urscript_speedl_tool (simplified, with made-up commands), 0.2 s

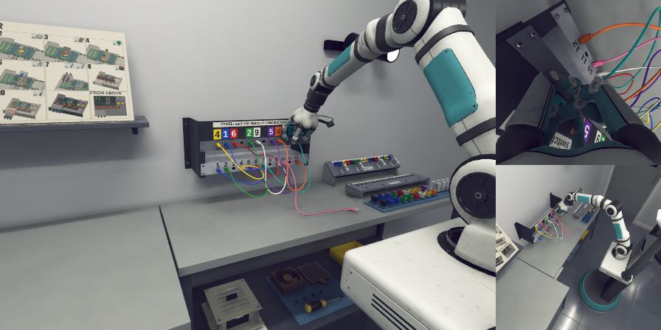R 196 190 1050, -26 88 39, -85 -2 -53, 20, tips 0 -6 139, -14 5 114, 8 12 138, -19 28 146, 21 7 89. Base. Camera 1308, 0 27 96, 100 -2 0

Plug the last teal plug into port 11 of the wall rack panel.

speedl(in_tool([0.001, -0.002, -0.002, 0.00, 0.00, 0.00]), a=5)
rq_move(239)
set_thumb([0.000, 0.051, -0.045])
set_index([0.000, 0.000, 0.000])
set_middle([-0.016, -0.022, -0.020])
set_ring([0.032, -0.046, -0.025])
set_little([0.000, 0.000, 0.000])
set_base([0.000, 0.000, 0.00])
